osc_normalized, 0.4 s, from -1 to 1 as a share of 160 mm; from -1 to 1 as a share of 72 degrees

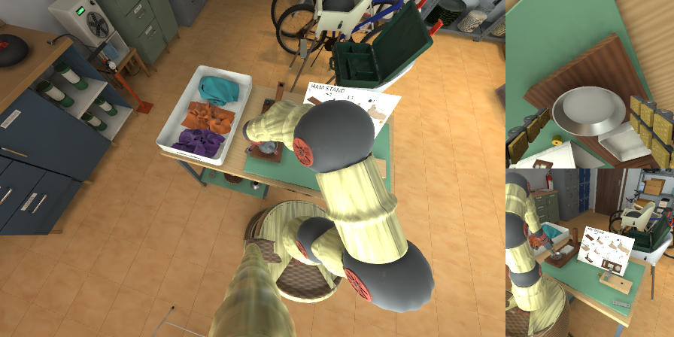R 481 161 873, 31 -25 -92, 62 78 0, 118. Base. Camera 31 199 1675, 36 3 -93, 9 -100 0

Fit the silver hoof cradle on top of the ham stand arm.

[-0.030, 0.022, 0.086, 0.000, 0.000, 0.000, -0.79, 0.000, 0.000, 0.000]
